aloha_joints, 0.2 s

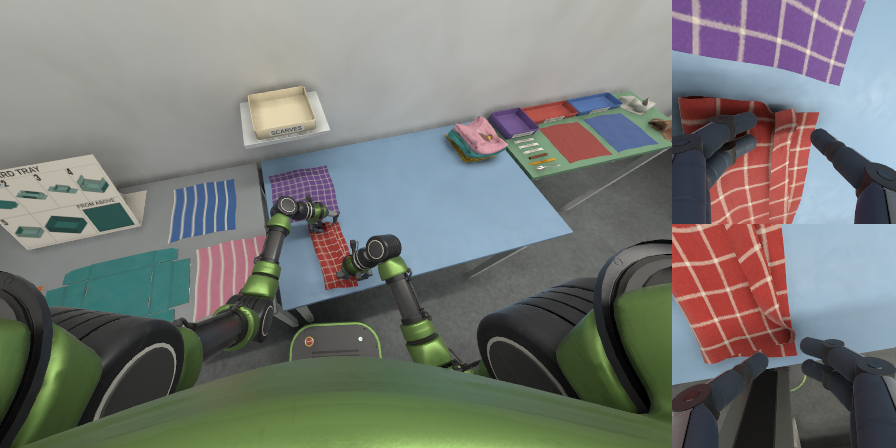R joints -17 -17 117 38 -92 104, 329 -76 817, 0 -2 -100, 12 -99 2, 29, tips 0 -23 144, 12 23 146, -12 23 146. L joints -9 9 79 58 -67 101, 554 12 788, 10 -33 -94, 26 -90 34, 50, tips 0 34 146, 12 -33 146, -12 -33 146. Torso joints 646. Base. Camera 97 -3 1634, 48 -2 -88, -4 -100 0
[-0.163, 0.163, 1.371, 1.014, -1.169, 1.768, 0.39, 0.000, 0.034, 0.146, 0.012, -0.033, 0.146, -0.012, -0.033, 0.146, -0.297, -0.301, 2.048, 0.669, -1.600, 1.816, 0.23, 0.000, -0.023, 0.144, 0.012, 0.023, 0.146, -0.012, 0.023, 0.146, 0.646, 0.000, 0.000, 0.000]

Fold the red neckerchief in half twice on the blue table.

[-0.163, 0.164, 1.368, 1.017, -1.168, 1.765, 0.40, 0.000, 0.033, 0.146, 0.012, -0.034, 0.147, -0.012, -0.033, 0.146, -0.264, -0.275, 2.014, 0.678, -1.631, 1.766, 0.18, 0.000, -0.022, 0.144, 0.012, 0.022, 0.145, -0.012, 0.022, 0.145, 0.646, 0.000, 0.000, 0.000]
